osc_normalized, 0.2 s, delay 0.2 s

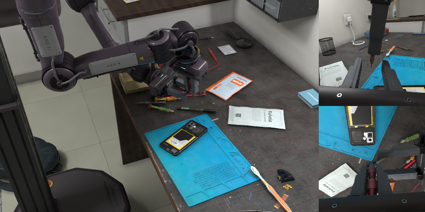R 476 -212 158, 17 10 -98, -49 87 0, 15. L 471 -188 127, 50 -87 -2, -85 -49 -17, 34. Camera 67 -1123 863, 24 75 -61, 94 -34 -4

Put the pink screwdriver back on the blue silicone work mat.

[0.000, 0.000, 0.000, 0.000, 0.000, 0.000, 0.99, 0.013, -0.023, -0.002, 0.000, 0.000, 0.000, 0.38]
